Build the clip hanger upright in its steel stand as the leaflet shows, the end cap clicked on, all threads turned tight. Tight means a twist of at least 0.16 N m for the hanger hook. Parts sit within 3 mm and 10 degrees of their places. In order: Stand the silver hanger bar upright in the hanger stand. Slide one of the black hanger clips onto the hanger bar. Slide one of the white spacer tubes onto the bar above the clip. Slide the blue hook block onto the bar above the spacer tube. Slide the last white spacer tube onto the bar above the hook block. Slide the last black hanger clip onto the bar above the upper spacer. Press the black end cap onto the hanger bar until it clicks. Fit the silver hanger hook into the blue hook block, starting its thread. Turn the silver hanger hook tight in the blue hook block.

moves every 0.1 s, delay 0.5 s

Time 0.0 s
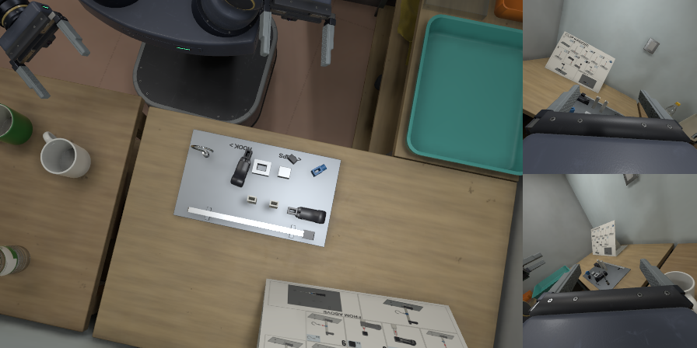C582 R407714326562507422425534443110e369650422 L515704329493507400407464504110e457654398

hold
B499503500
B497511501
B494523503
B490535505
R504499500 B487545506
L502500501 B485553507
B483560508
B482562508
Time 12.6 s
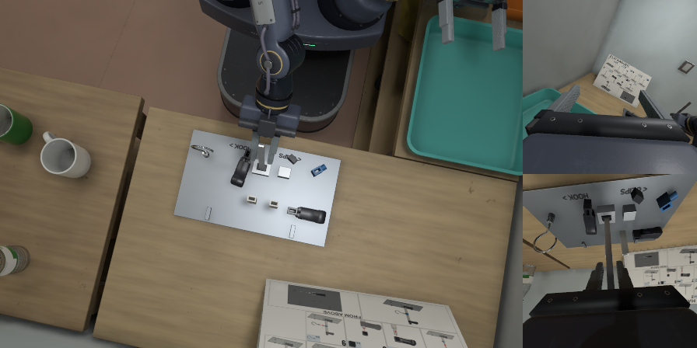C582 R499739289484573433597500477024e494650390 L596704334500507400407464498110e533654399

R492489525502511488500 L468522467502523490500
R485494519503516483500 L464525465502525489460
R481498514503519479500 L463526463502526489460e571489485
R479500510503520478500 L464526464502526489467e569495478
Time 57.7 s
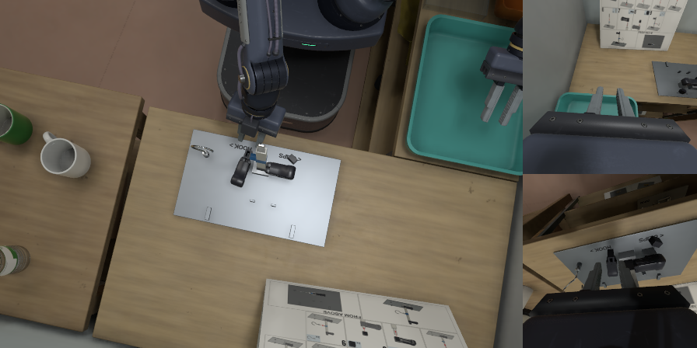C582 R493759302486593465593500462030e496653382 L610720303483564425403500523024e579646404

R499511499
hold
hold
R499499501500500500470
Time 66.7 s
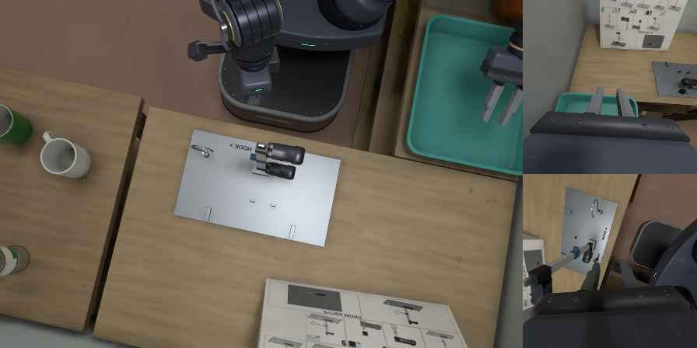C582 R495718318493598483481516597036e469646399 L610720303483564425403501523024e579647404

R524537470493484519500
R523534471493485518500
R519528475494488515500e548534491
R514519482495492511500
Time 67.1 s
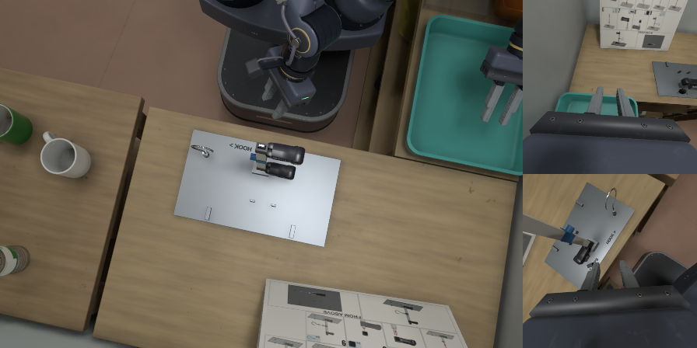C582 R506738315469590469454514587036e490649393 L610720303483564425403501523024e579647404

R507509490497495506500
hold
hold
hold
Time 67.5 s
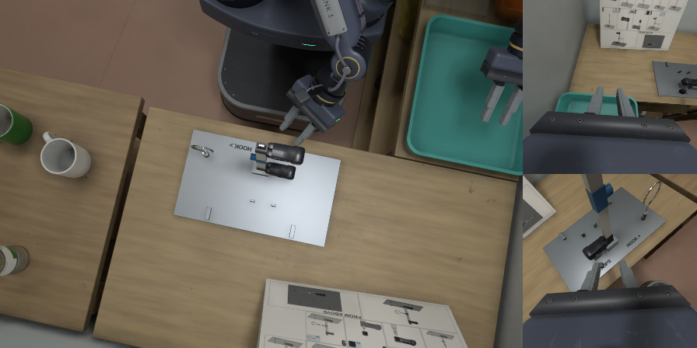C582 R515752304455577455434506575036e514661384 L610720303483564425403501523024e579647404

hold
hold
hold
hold
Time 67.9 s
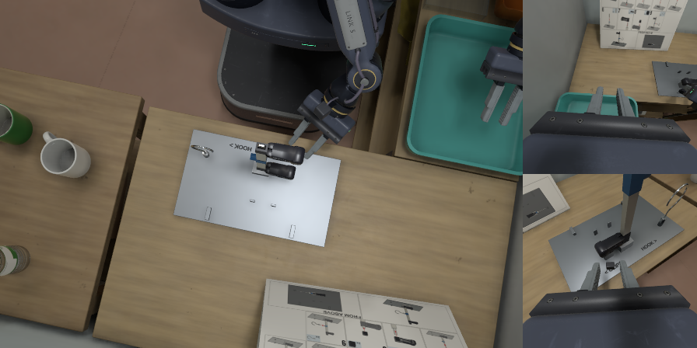C582 R520759297450568446426499567036e524669383 L610720303483564425403501523024e579647404

R499499500
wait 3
R498507498500503499500
R495516496500505499500
R493521494500504500500
R493521494
R493519494
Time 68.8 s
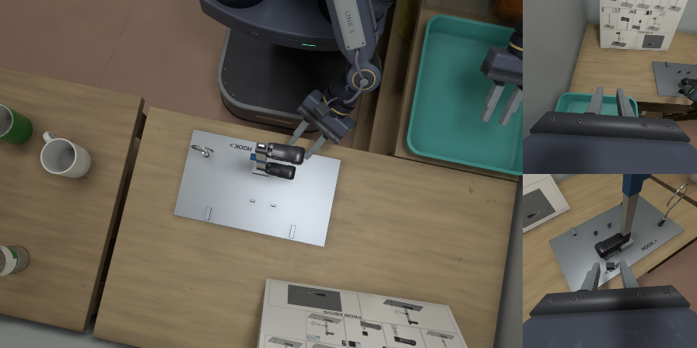C582 R520759297450568446426500568036e523669383 L610720303483564425403500523024e579647404

R494517496
R496510497
hold
hold
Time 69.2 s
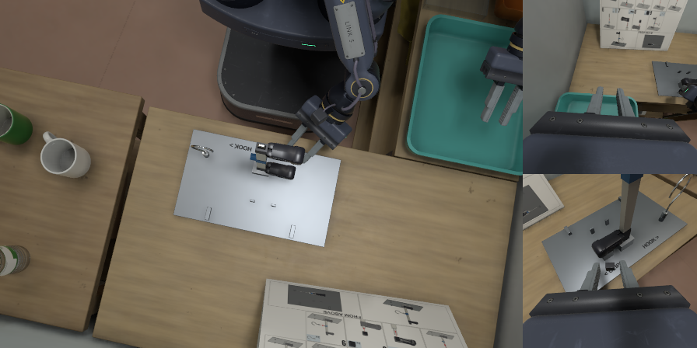C582 R518765295448568449430500571036e525672379 L610720303483564425403500523024e579647404

R500499502500500500464
hold
hold
hold
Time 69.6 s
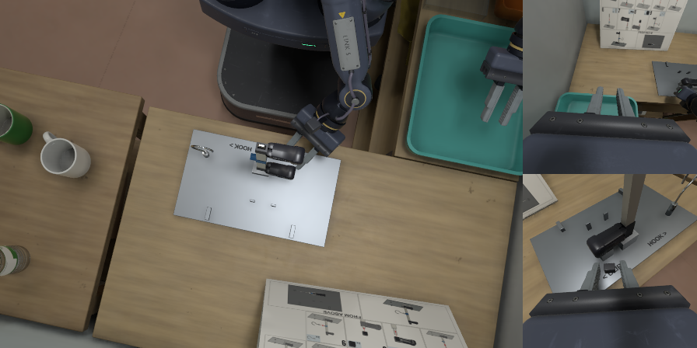C582 R516772293448568449430500571036e528677376 L610720303483564425403500523024e579647404

hold
hold
hold
hold
R499487501
